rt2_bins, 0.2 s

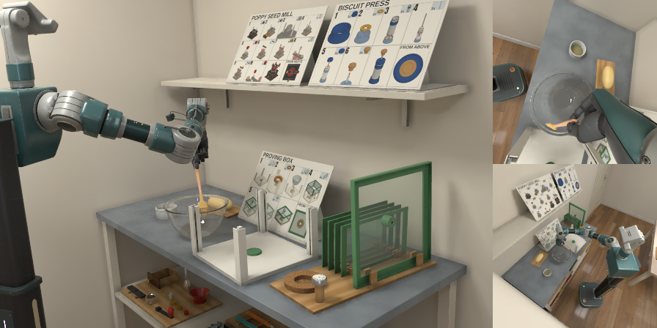R 514 -327 274, -49 -32 -81, 64 50 -58, 0, tips 16 37 124, 17 53 125, 7 45 63, -10 43 56, -22 41 51. Base. Camera -1130 -1194 710, 90 37 -23, 36 -93 -5

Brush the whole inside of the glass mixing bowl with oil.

0 142 139 117 136 118 138 254 128 128 128 128 128 128 128 128 128 128 128 128 128 128 128 128 128 128
